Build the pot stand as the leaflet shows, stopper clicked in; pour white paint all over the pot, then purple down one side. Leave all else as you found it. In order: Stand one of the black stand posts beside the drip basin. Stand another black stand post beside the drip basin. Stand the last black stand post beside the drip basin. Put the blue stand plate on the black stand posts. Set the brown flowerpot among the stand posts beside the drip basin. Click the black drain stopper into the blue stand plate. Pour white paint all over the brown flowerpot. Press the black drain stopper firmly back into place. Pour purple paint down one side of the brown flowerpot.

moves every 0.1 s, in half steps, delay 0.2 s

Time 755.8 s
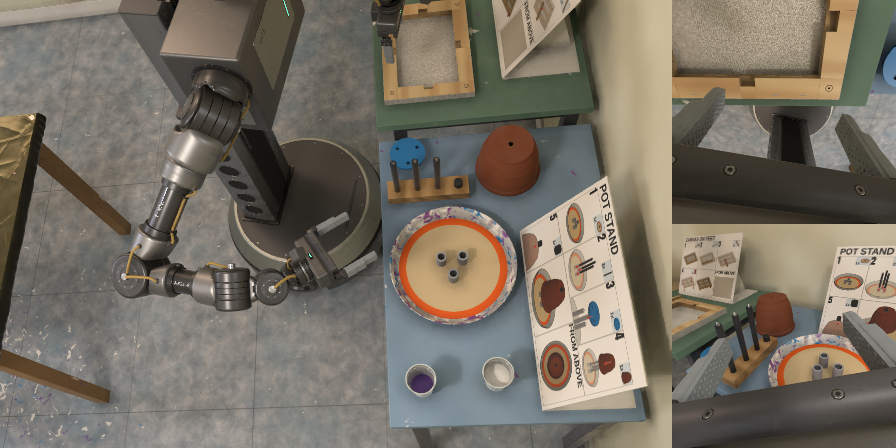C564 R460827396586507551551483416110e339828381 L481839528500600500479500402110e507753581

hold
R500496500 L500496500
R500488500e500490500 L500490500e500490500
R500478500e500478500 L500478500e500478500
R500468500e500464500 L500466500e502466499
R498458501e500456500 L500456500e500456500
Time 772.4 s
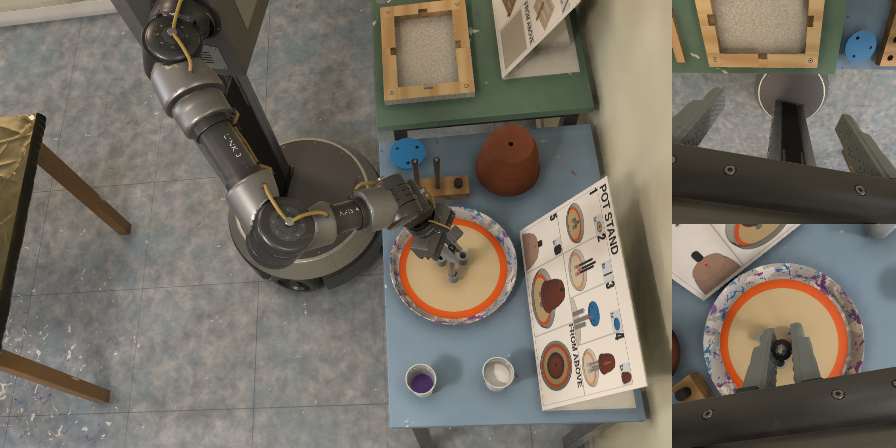C564 R509846388544588481461500408015e434754367 L481787529500600500479500402110e507701581

R501508502
R501508502
R501508504
R503506503
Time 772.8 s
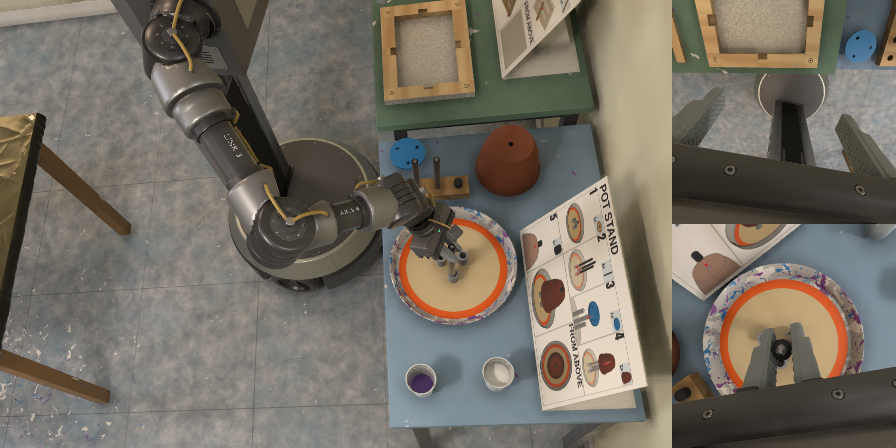C564 R509846388543588481461499408015e435755367 L481787529500600500479500402110e507701581

R504506500
hold
R504506499
R504506499
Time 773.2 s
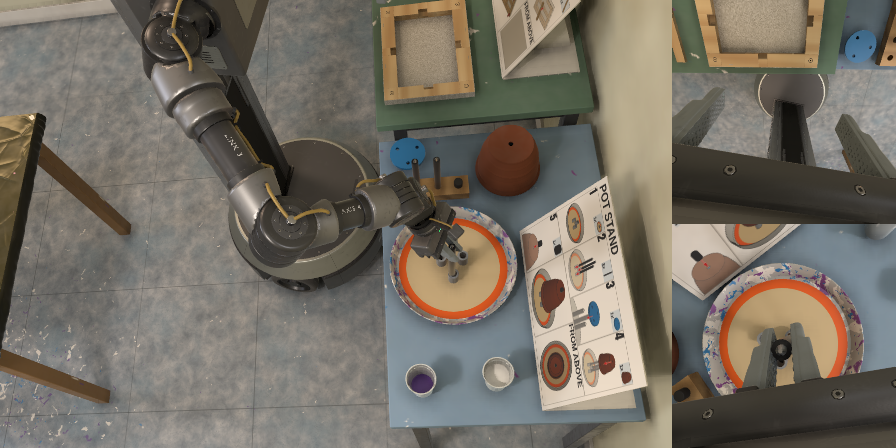C564 R510846388543588481461499408015e436754368 L481787529500600500479500402110e507701581

R503506497
R503506497
R502506495
R502506495
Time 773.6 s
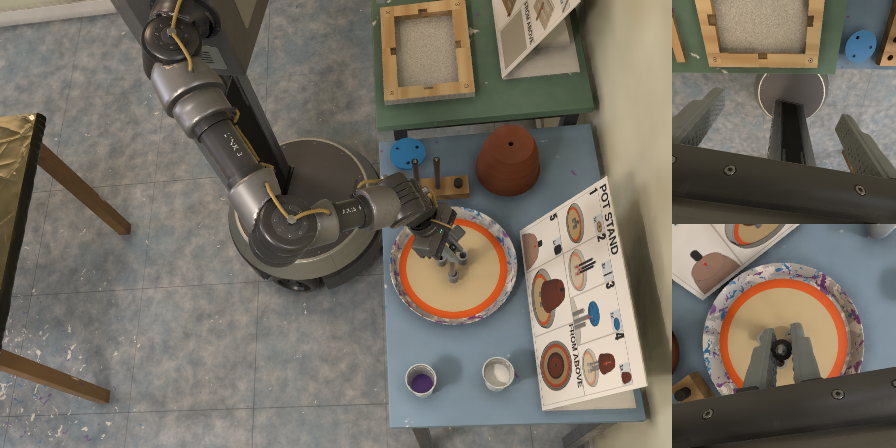C564 R510846388542589481461499408015e436754367 L481787529500600500479500402110e507701581

R500506494
R498506494
R496506495
hold
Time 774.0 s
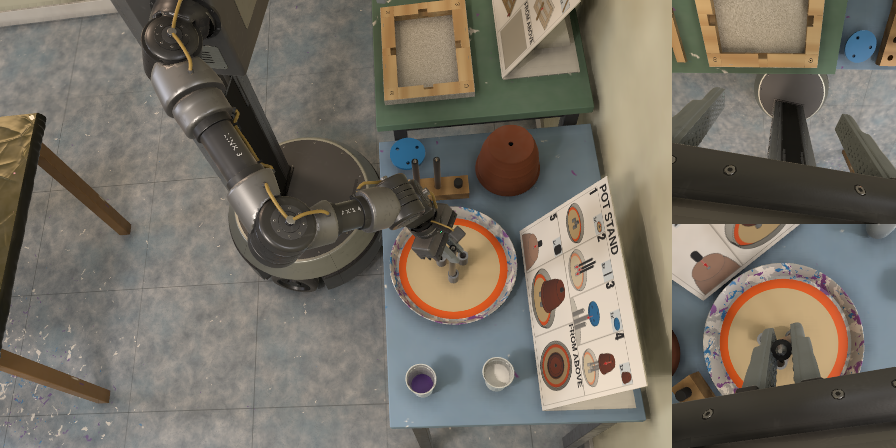C564 R510846388543589482461500408015e435754367 L481787529500600500479500402110e507701581

R495506498
R493506499
R493508499
hold
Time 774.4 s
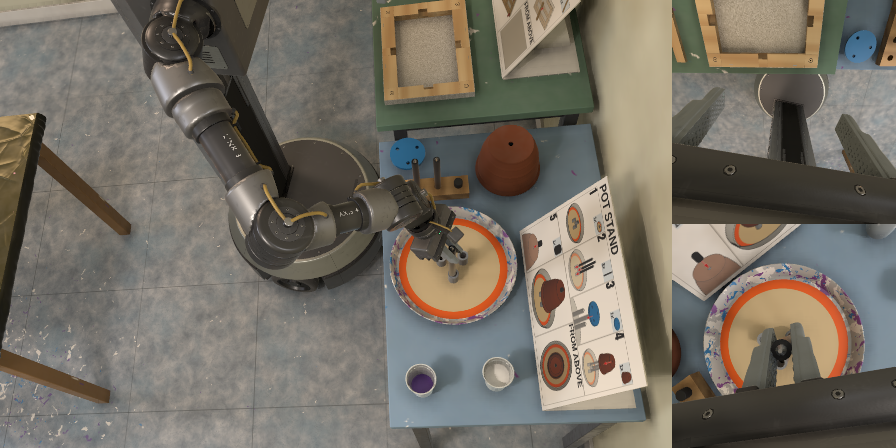C564 R509846388544588482461501408015e434755366 L481787529500600500479500402110e507701581

R493508499
R494508500
R494508502
R495508504
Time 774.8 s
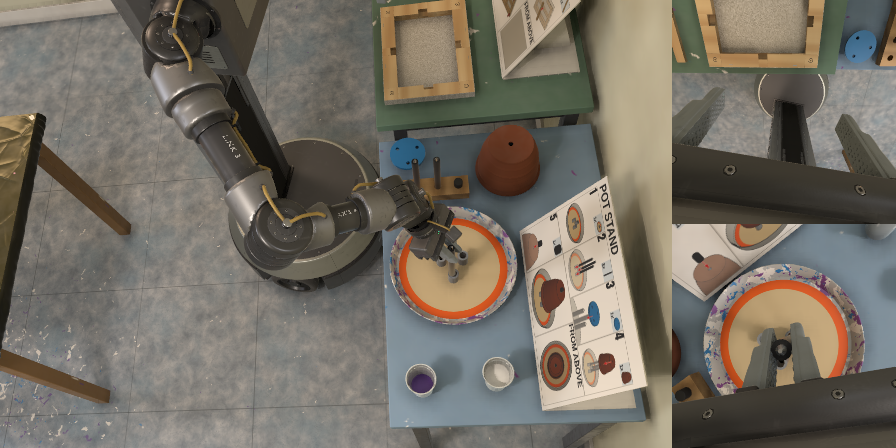C564 R509846388545588481461500408015e433755366 L481787529500600500479500402110e507701581

R495508504
R498508505
hold
R500508506
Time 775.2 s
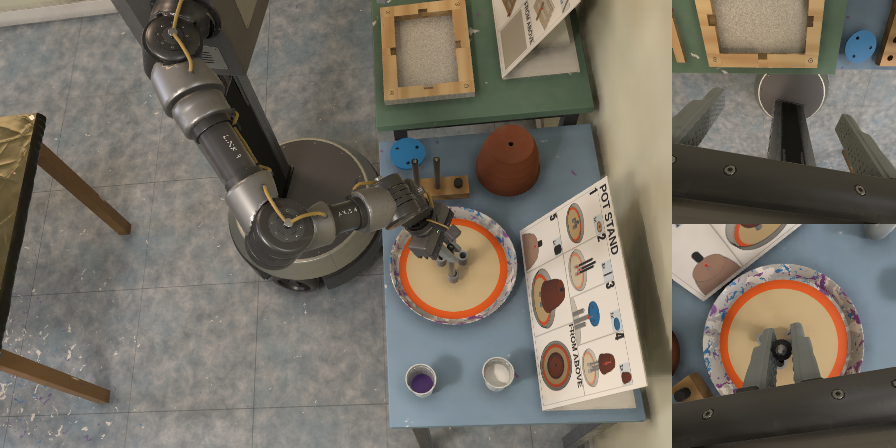C564 R509846388544587480461499408015e434755367 L481787529500600500479500402110e507701581

R502508506
R502508506
R504506505
R504506505
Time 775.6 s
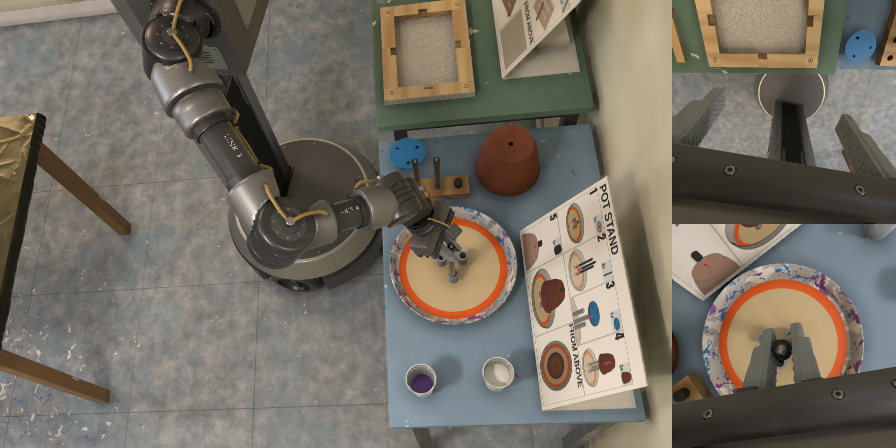C564 R509846388543588480461498408015e435755367 L481787529500600500479500402110e507701581

R506506504
R506506504
R507506501
hold
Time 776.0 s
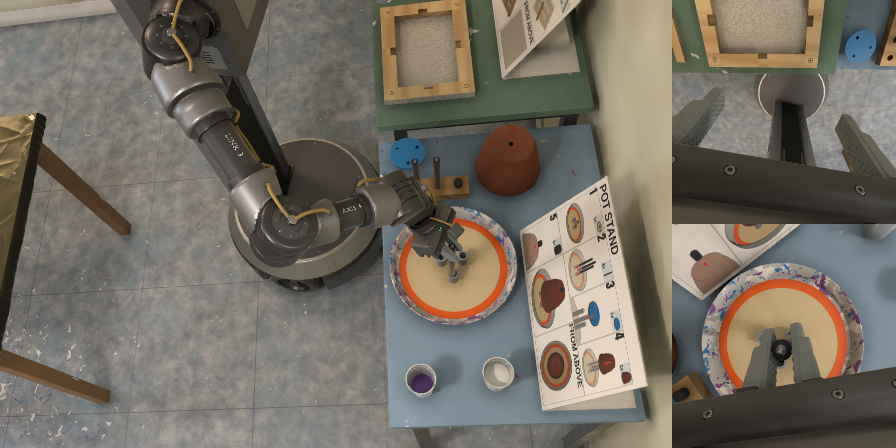C564 R510846389542588480461498408015e436755368 L481787529500600500479500402110e507701581

hold
R500502504
R500500504500500500500
R499502503
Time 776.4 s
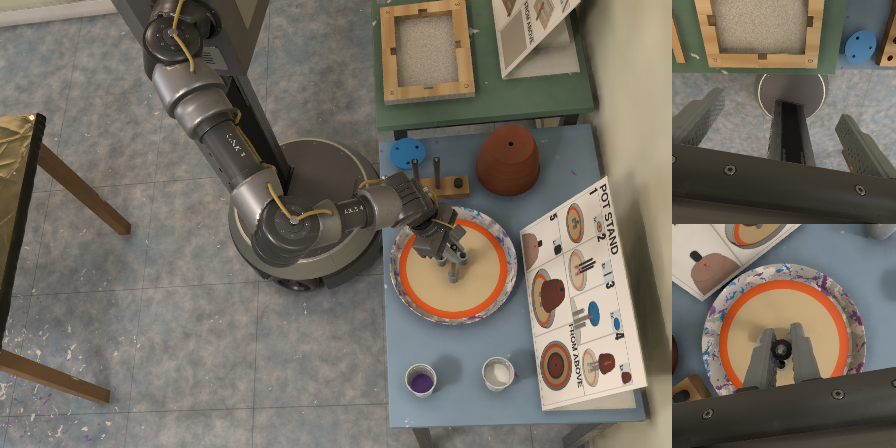C564 R510847388543588480461498408015e436755368 L481787528500600500479500402110e507701581

R500504500498500501500
R500506500498500501500
R499506498496500500500
R499506498
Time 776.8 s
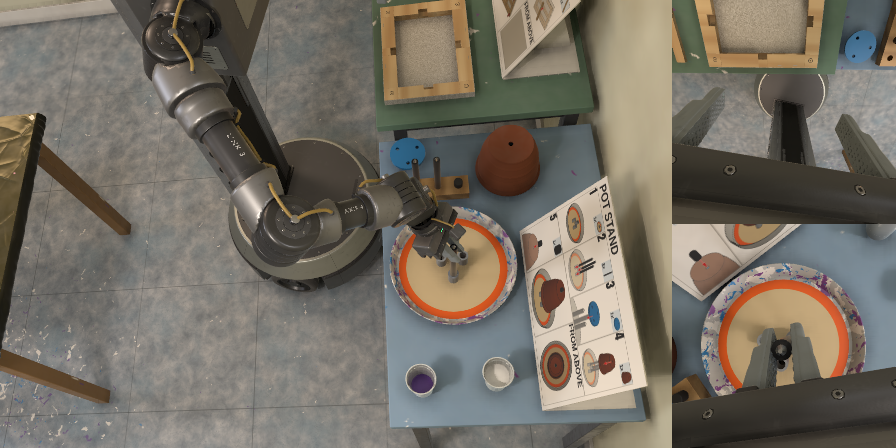C564 R510848389543588479461497408015e437756369 L481787529500600500479500402110e507701581

R499508498
R499508498
R499508498500500500500
R499508498
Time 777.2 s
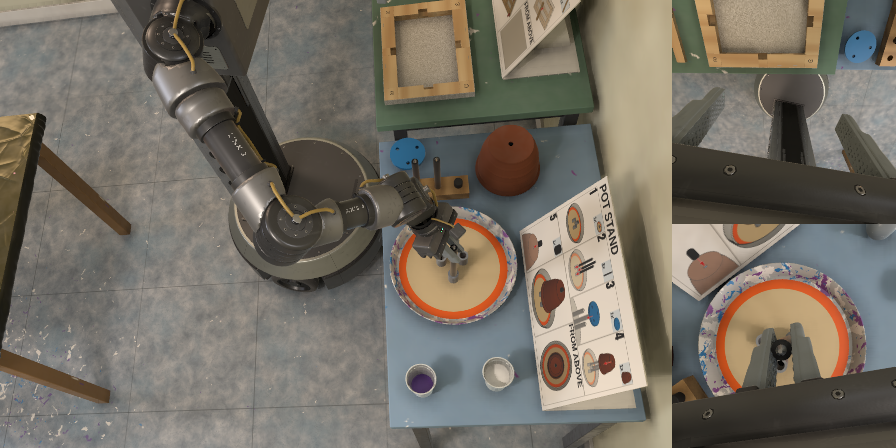C564 R510849389543588478461497408015e437757369 L481787529500600500479500402110e507701581

R499508498502500499500
R500506500
R499506503502500499500
R499506503
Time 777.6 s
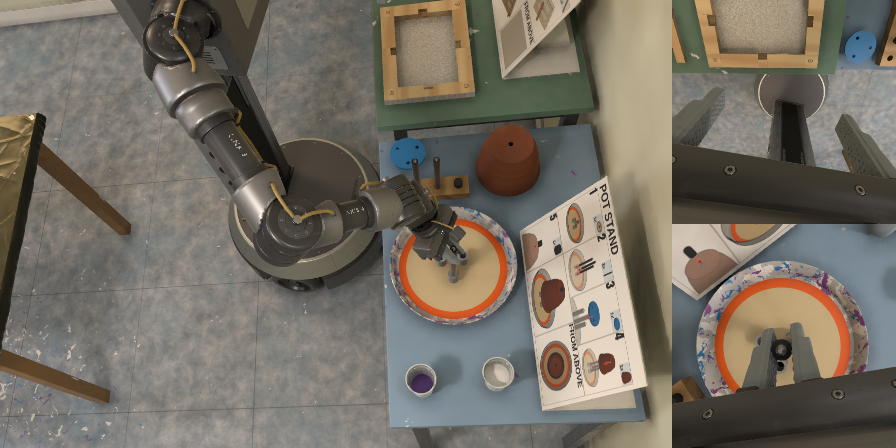C564 R510851388543588479461498408015e436757369 L481787528500600500479500402110e507701581

R501506502
R501506502
R501508502
R501508502
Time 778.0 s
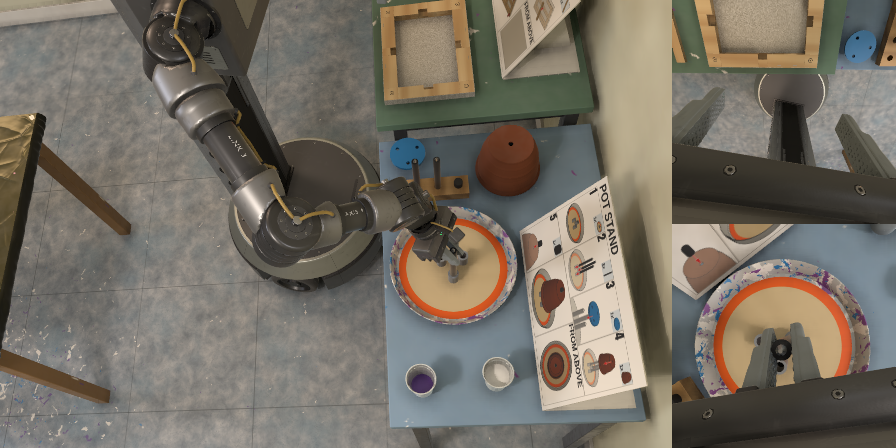C564 R510852388543588479461498408015e436758369 L481787528500600500479500402110e507701581

R500506500500500500500
R500506500
R498506501498500501500
R498508501
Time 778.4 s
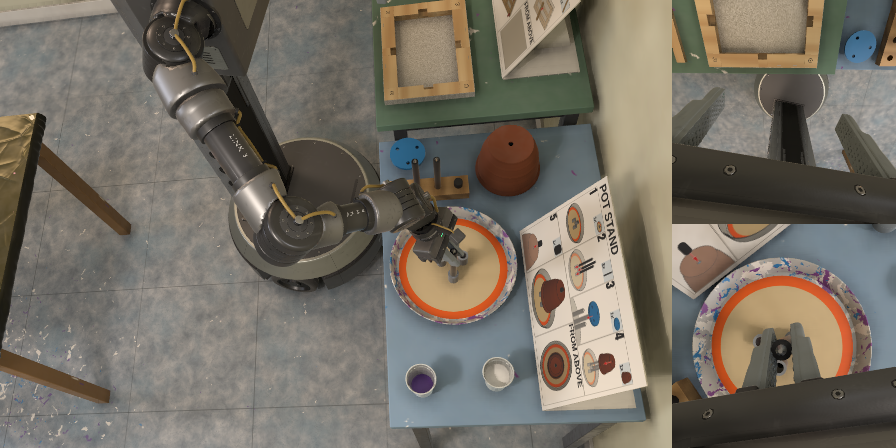C564 R510853388543588479461498408015e437759370 L481787528500600500479500402110e507701581

hold
R499506498
R499508498
R499508498500500500500
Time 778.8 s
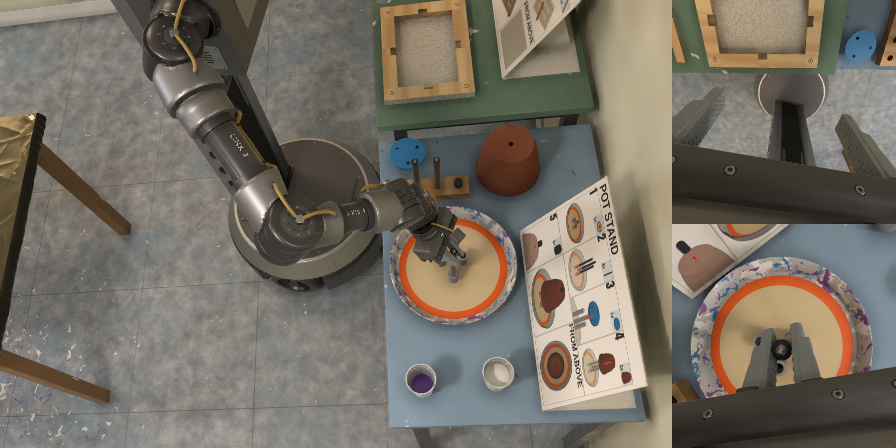C564 R510854389543588479461497408015e437759370 L481787529500600500479500402110e507701581

hold
R500506500500500500500
R500506500
R500506500
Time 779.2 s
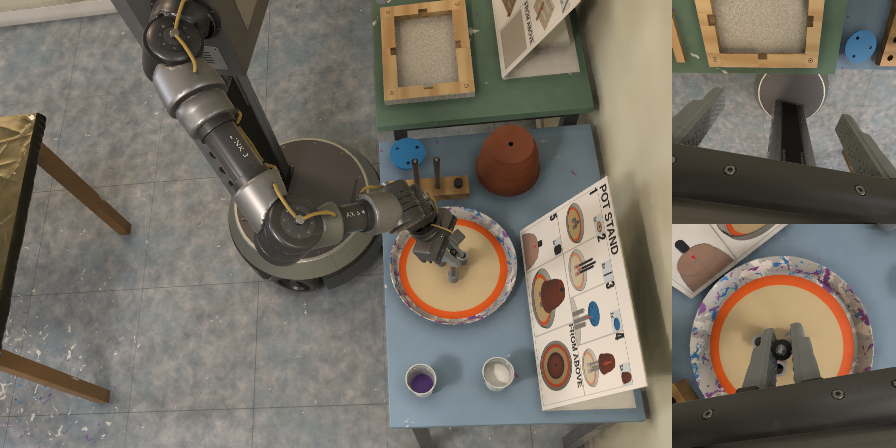C564 R510855388543588479461497408015e437760370 L481787529500600500479500402110e507701581

R500506500
hold
R500508500
R499508498
hold
R502500499
hold
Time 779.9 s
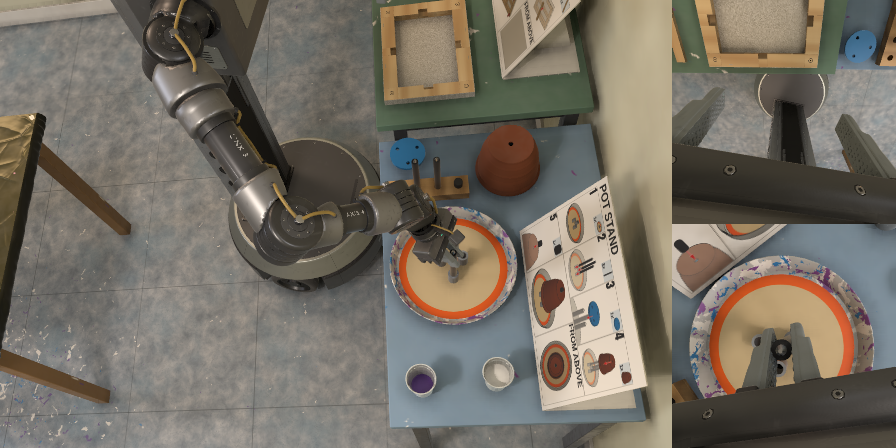C564 R510855388543588479461498408015e437760370 L481787529500600500479500402110e507701581

hold
hold
hold
R500502500499500498521
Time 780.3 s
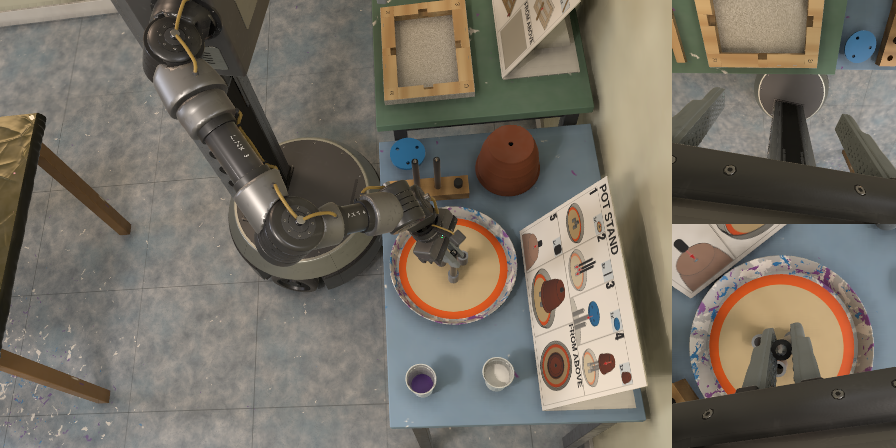C564 R510855388543588479461498408015e437760370 L481787528500600500479500402110e507701581

hold
hold
hold
R500498500
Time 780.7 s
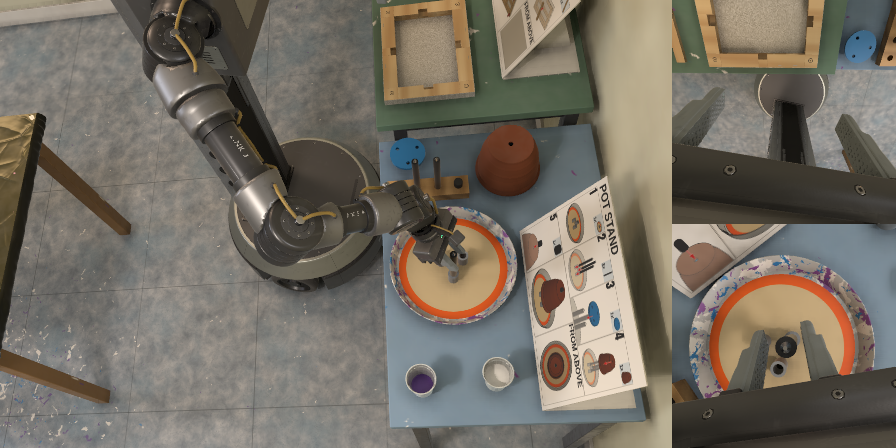C564 R510855388543588479461498408036e437760370 L481787528500600500479500402110e507701581

hold
hold
hold
R500480500
R500460500
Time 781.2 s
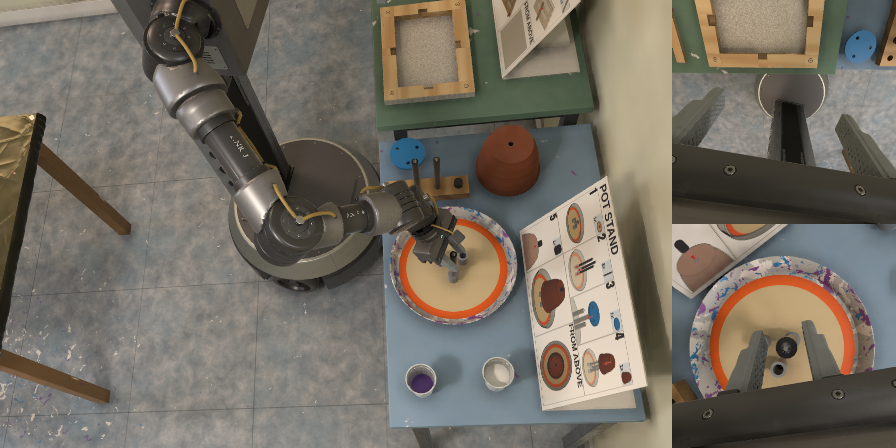C564 R510855388544588479461498408036e437760370 L481787529500600500479500402110e507701581

R500442500
R497438503
R495436515501498502500
R491442532501494502503
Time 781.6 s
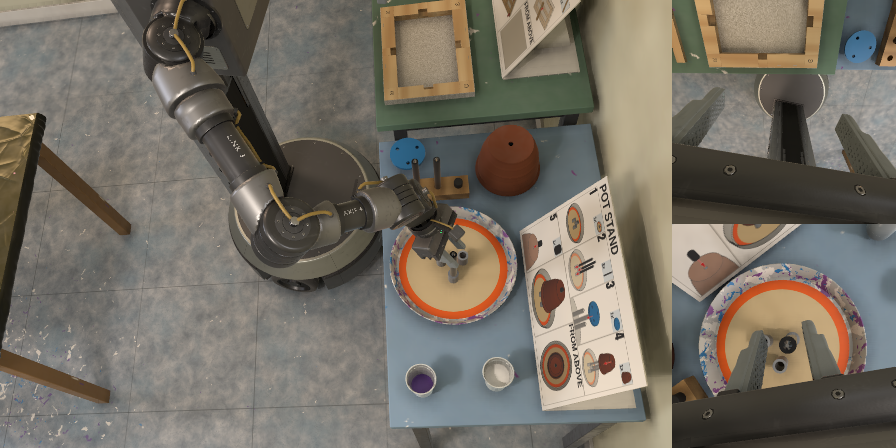C564 R510845389544587479461498408036e435755368 L481787528500600500479500402110e507701581

R485450558500488500500
R477458582500482500500
R470468598500480500500
R469478605502480499500e534494521
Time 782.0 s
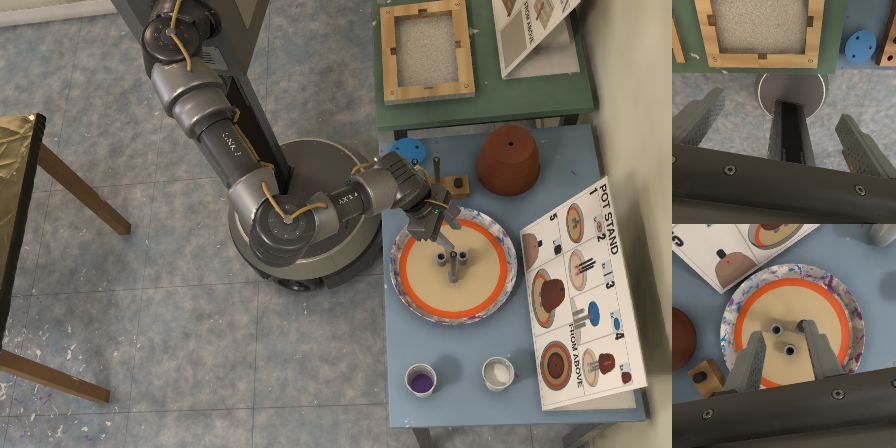C564 R507835399545588483468498405039e437751367 L481787528500600500479500402110e507701581

R469492605502480499500
R470502607503480501504
R469510605501480502500
R468516603500480500506
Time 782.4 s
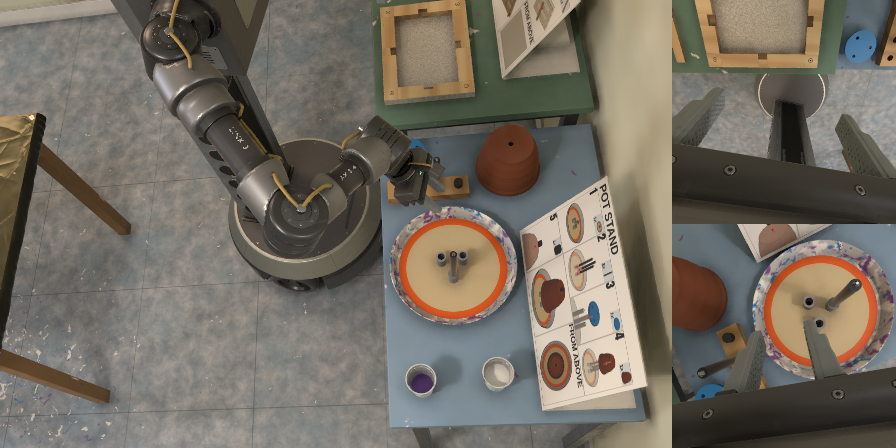C564 R501832420548587490482499402039e444751372 L481787529500600500479500402110e507701581

R468524601500478500500
R471530594502480499500
R477530576503484501500
R483524554500490500500
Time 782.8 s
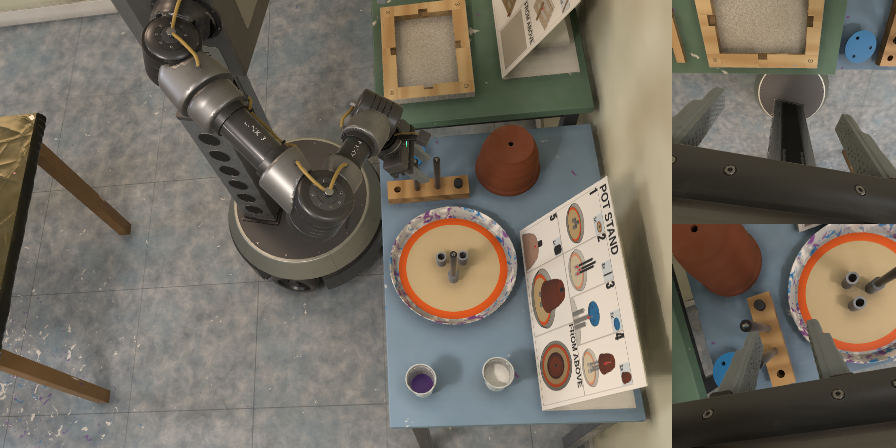C564 R495836440549587497496499400045e452758382 L481787529500600500479500402110e507701581

R492512527500494500500
hold
R500500500
hold
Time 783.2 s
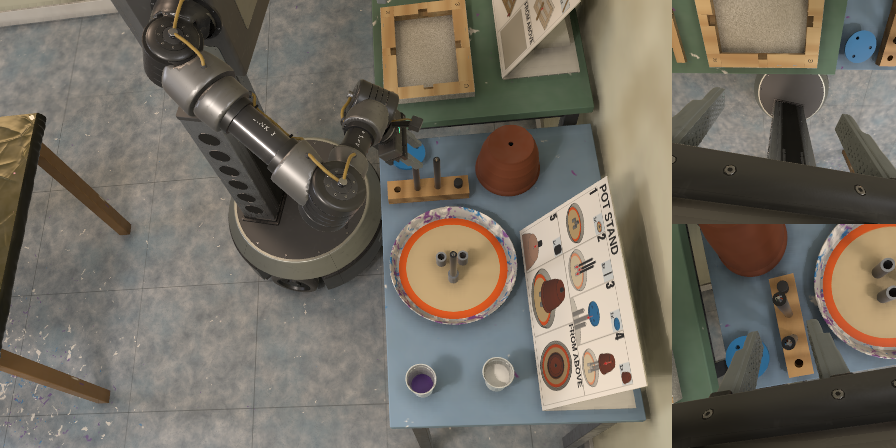C564 R492839447549587500501499400045e455762386 L481787529500600500479500402110e507701581

hold
R500520500500500500495
R500542500500500500488
R499558498e474534495
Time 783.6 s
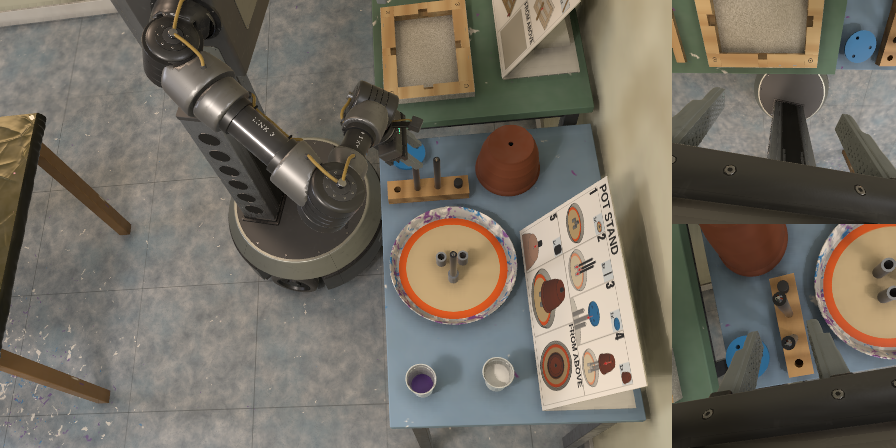C564 R492840447549587500501500400045e454763386 L481787529500600500479500402110e507701581

R501560497500500500487
R499552498
R498540501
R501520502
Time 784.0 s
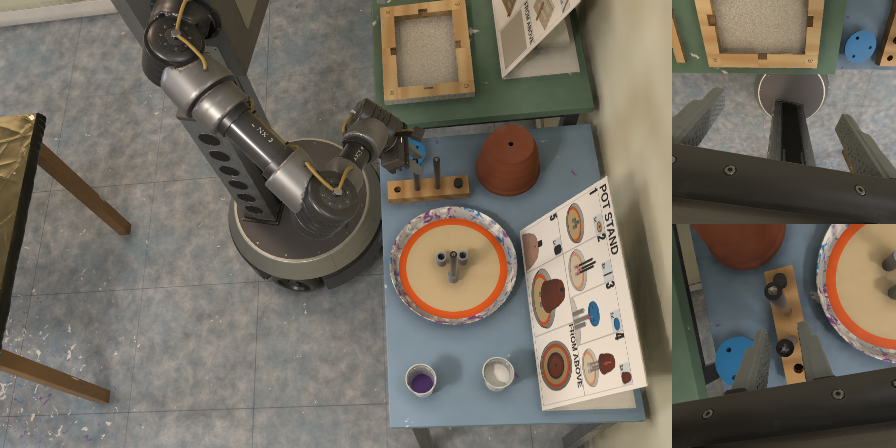C564 R492852447548588500501499400028e449770385 L481787528500600500479500402110e507701581

hold
hold
R497500499502500499472
hold
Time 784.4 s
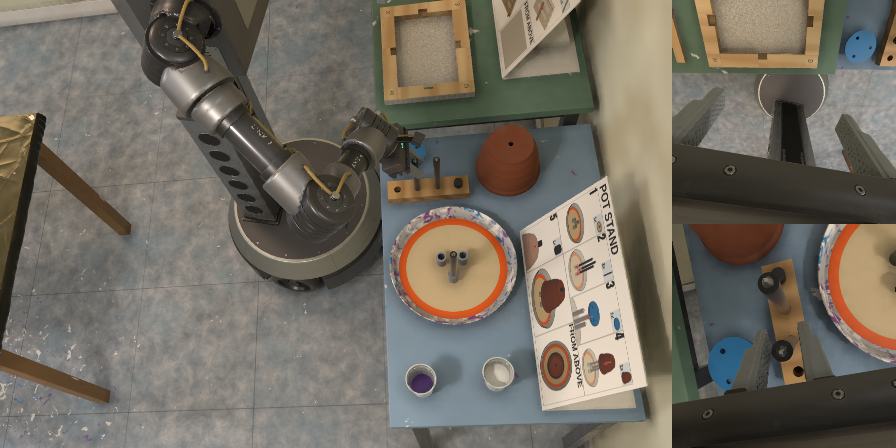C564 R493855447548588500501499400028e448771385 L481787529500600500479500402110e507701581

R500500500500500500500
hold
hold
hold
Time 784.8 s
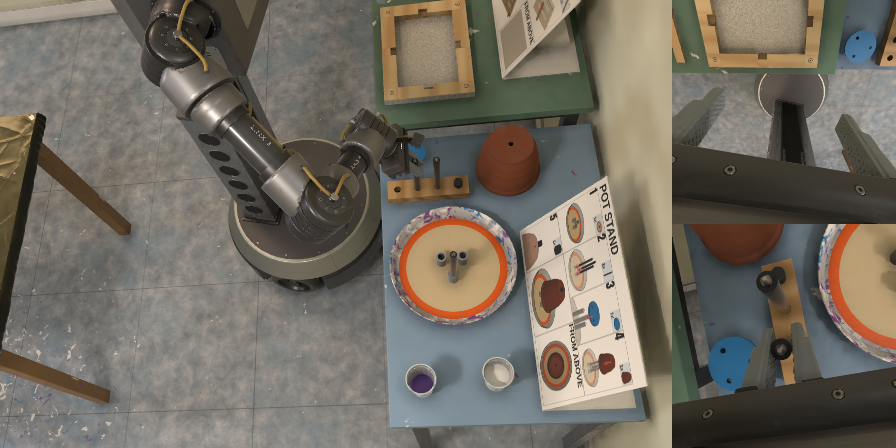C564 R492855447548587500501500400015e448771385 L481787528500600500479500402110e507701581

hold
hold
R500480500
R498460501
R500442500
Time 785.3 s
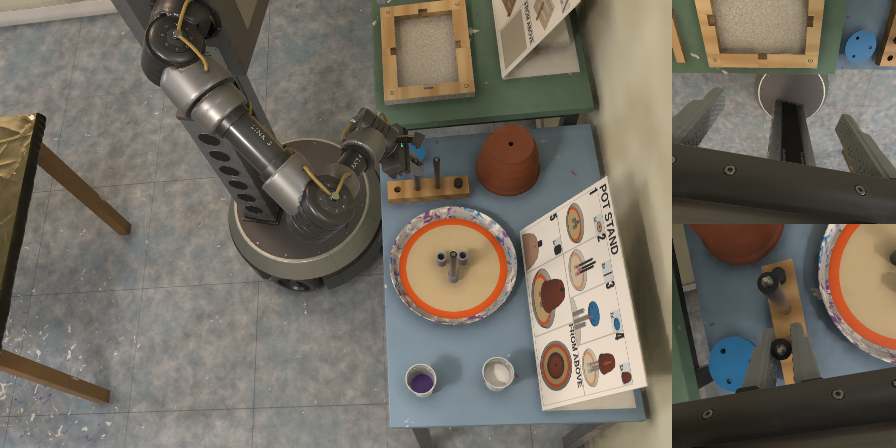C564 R492855447548588500501500400015e448771385 L481787528500600500479500402110e507701581

R501438497
R506446489500504500500
R512460476500506500500
R525478449498512501500
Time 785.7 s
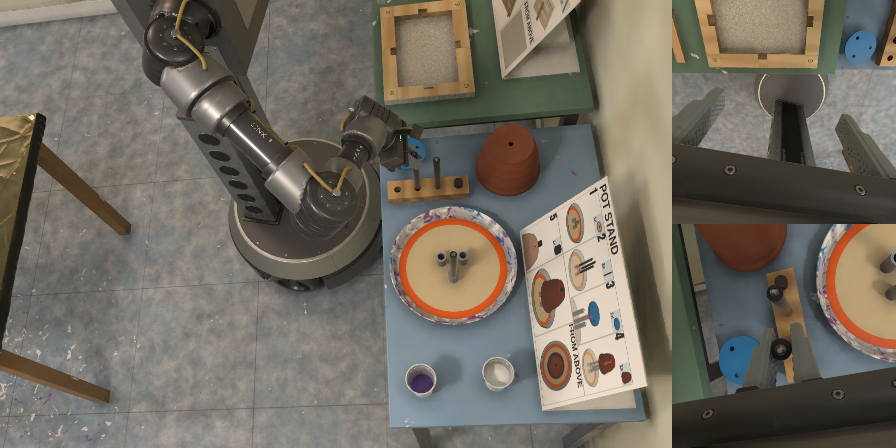C564 R493843447549587501501500400015e452764385 L481787529500600500479500402110e507701581

R536494428498518501500
R544502411500522500500
R546504406502522499500e467478461
R545504404500522500500
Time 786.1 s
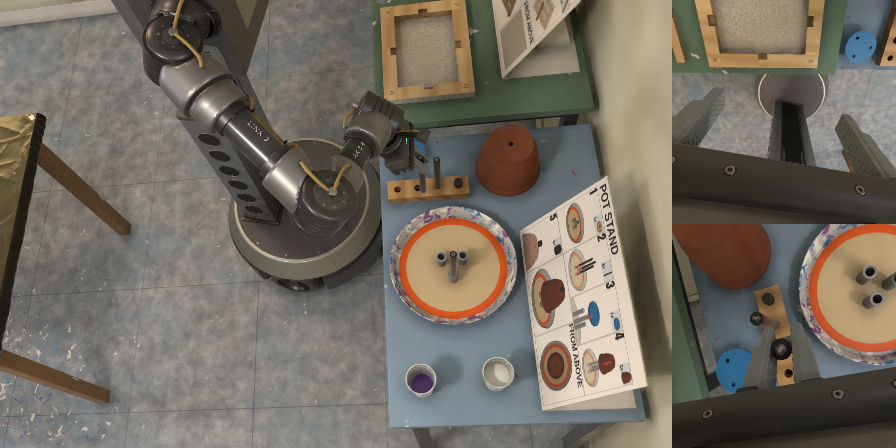C564 R498840436548588495491500400015e448760379 L481787529500600500479500402110e507701581

R545502404500522500500
R546502406500522500500
R546502406499522498500
R543504414499522498500
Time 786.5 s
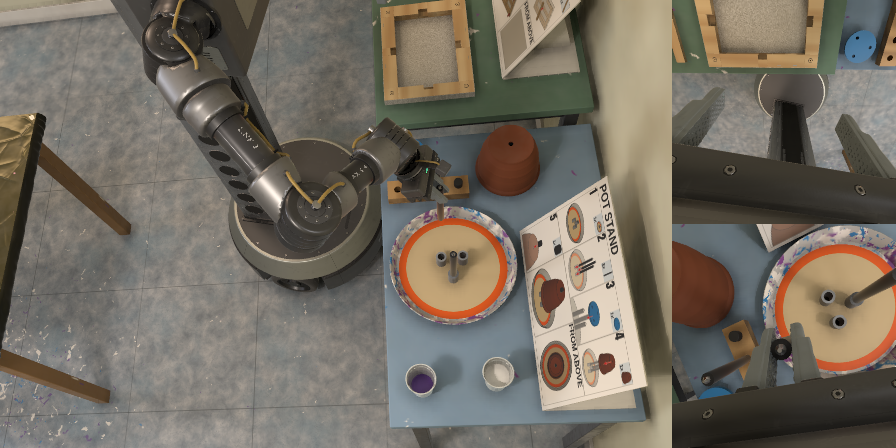C564 R508841417547588488476500403015e444757374 L481787528500600500479500402110e507701581

R534506424500518500500
R525516449500512500500
R513522473499508498500
R503520492
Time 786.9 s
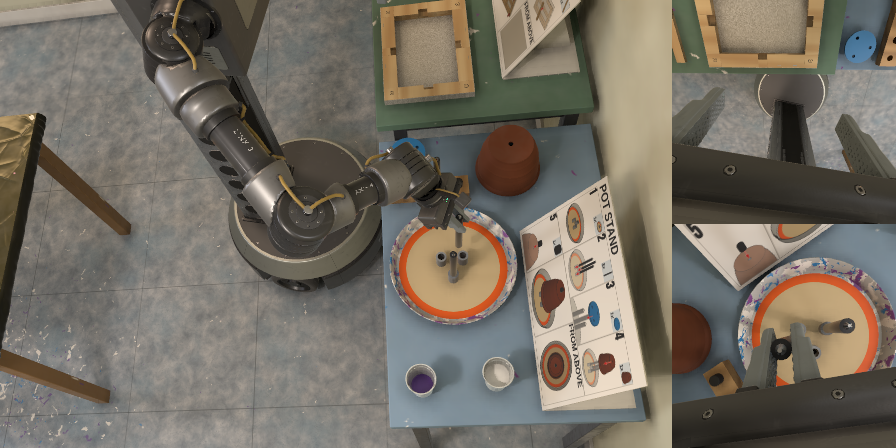C564 R516842400545588482463500407015e442756372 L481787528500600500479500402110e507701581

hold
R500500500
hold
hold
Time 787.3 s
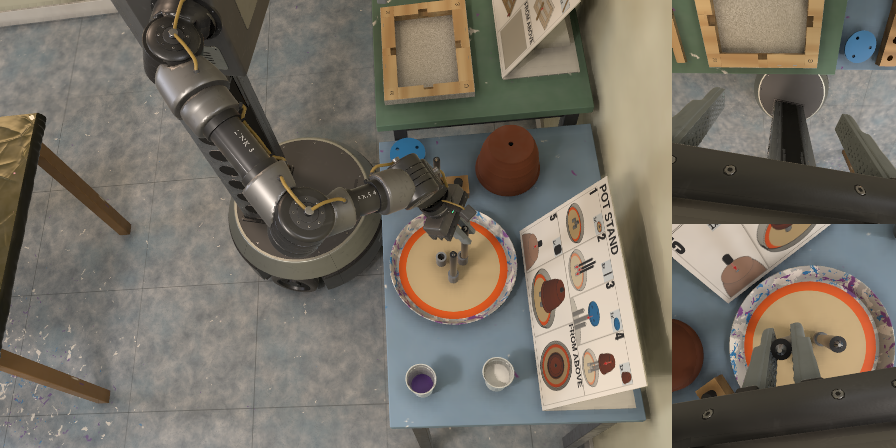C564 R517845398545587481461500408015e442758373 L481787529500600500479500402110e507701581

R501502502
R503504501
R503508501
R500510500
R498512501
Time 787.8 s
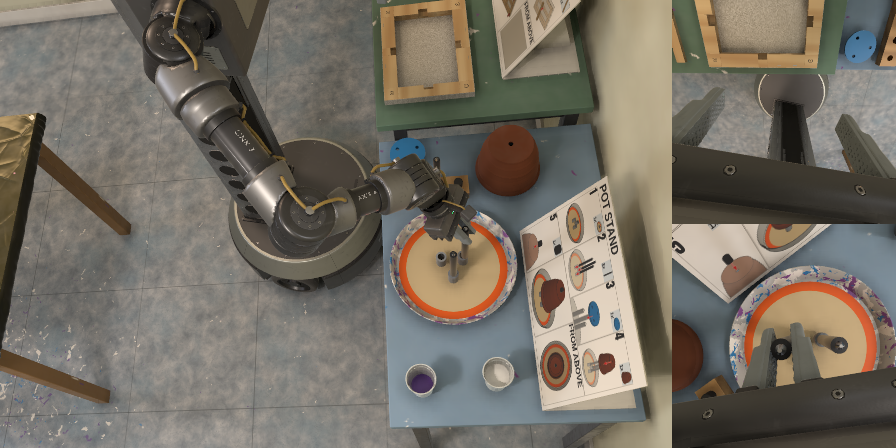C564 R517846398545587481461500408015e443758373 L481787528500600500479500402110e507701581

R500500500
hold
hold
hold
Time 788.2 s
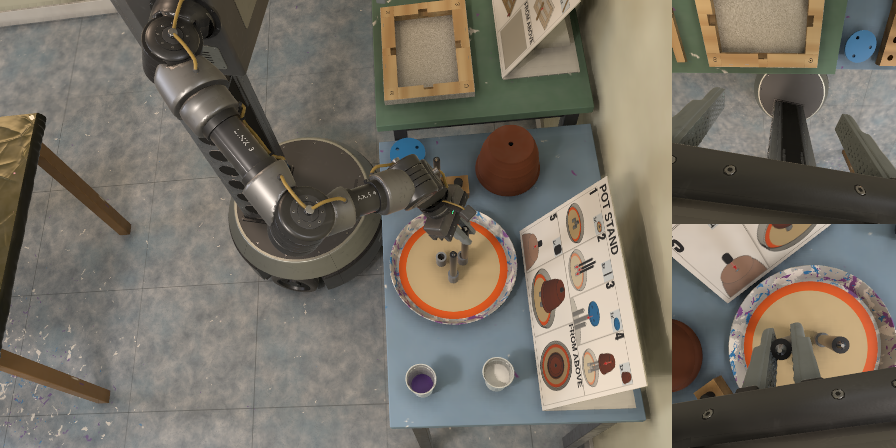C564 R517846398545587481461500408015e443758373 L481787529500600500479500402110e507701581

hold
hold
R500494500501498502500
R500488500
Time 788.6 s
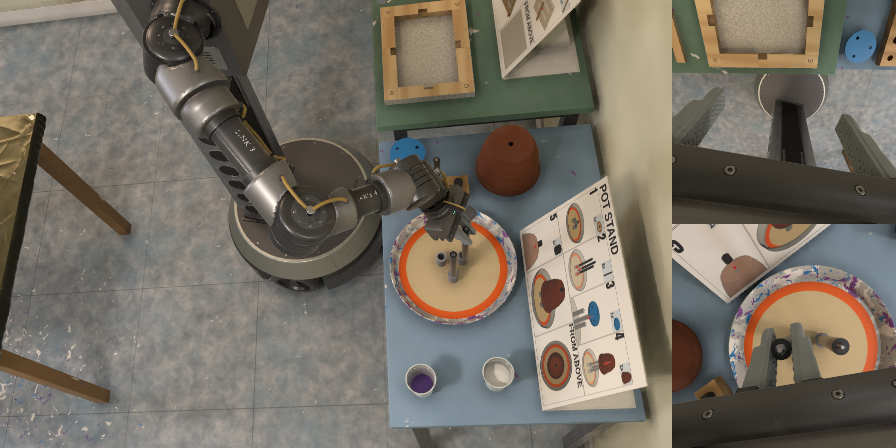C564 R517846398545587481461500408015e443758374 L481787529500600500479500402110e507701581

R502488499
hold
hold
hold
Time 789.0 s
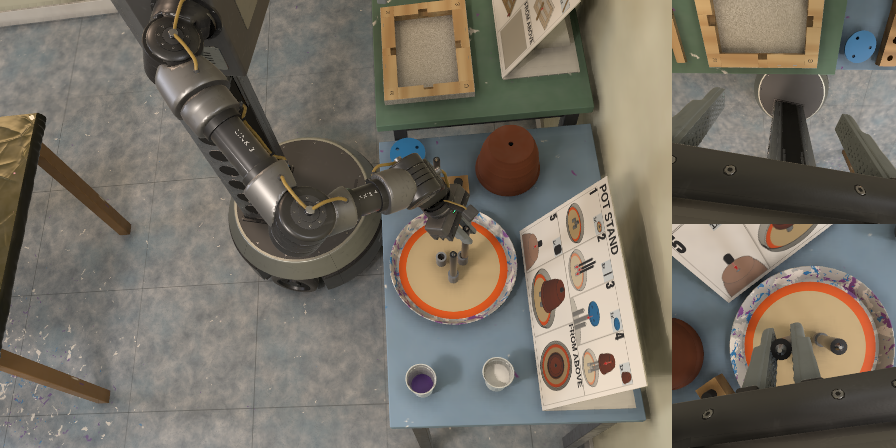C564 R518845398544588481461500408015e443757373 L481787528500600500479500402110e507701581

R500502500
R502506499
R502510499
R501510502
R499512503
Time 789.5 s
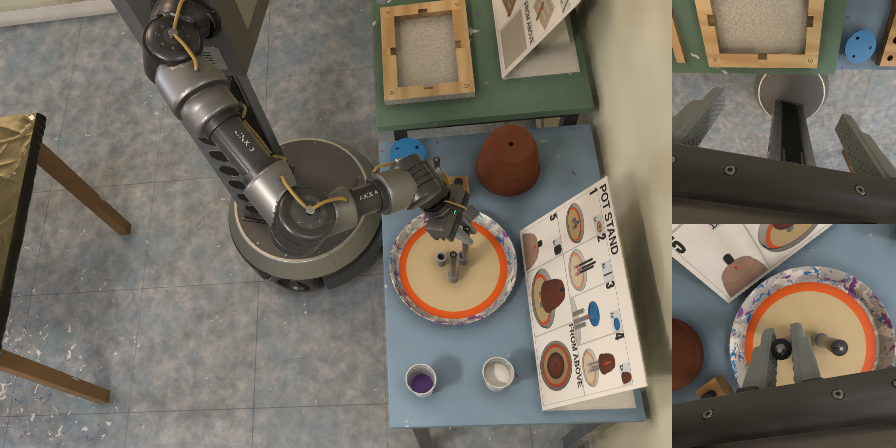C564 R518846398544588482461500408015e443758374 L481787528500600500479500402110e507701581

R498512501
R500500500
hold
R502500499
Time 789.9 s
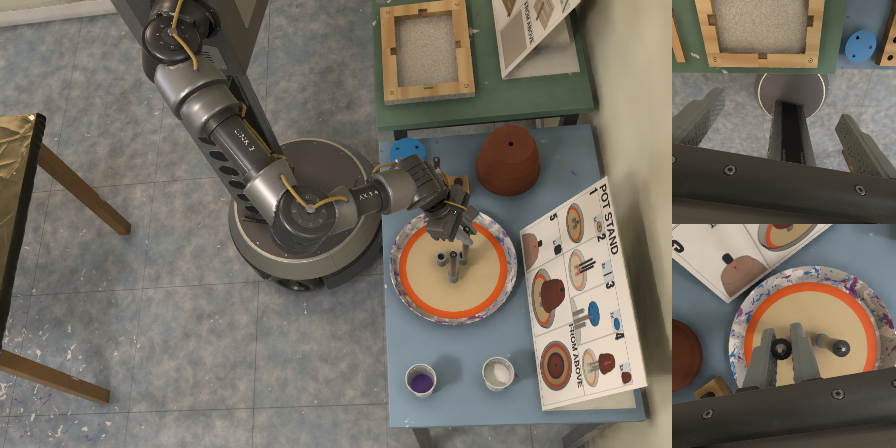C564 R518846398545587481461500408015e443758374 L481787529500600500479500402110e507701581

hold
hold
hold
hold
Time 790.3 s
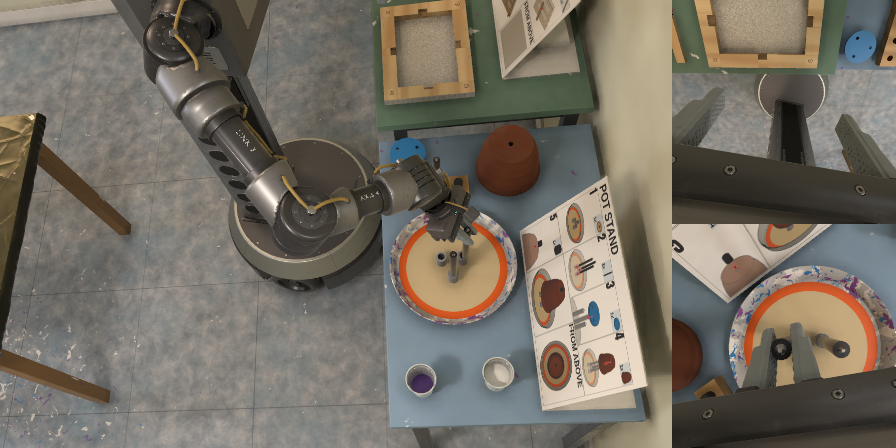C564 R518846398544588481461500408015e443758374 L481787528500600500479500402110e507701581

R500502500
R500506500
R500508500
hold
R500506500
hold
